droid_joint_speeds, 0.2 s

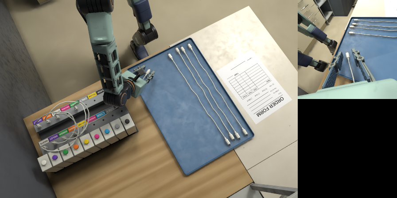R joints 24 70 3 79 24 71 21, 445 -37 57, -36 62 -69, 86 51 0, 36. Torso joints 391. Base. Camera 827 -225 1160, -23 12 -96, 45 89 0

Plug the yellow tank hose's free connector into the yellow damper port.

[0.01, 0.01, 0.00, 0.04, 0.00, -0.08, -0.04, 0.85, 0.000, 0.000, 0.000, 0.00]
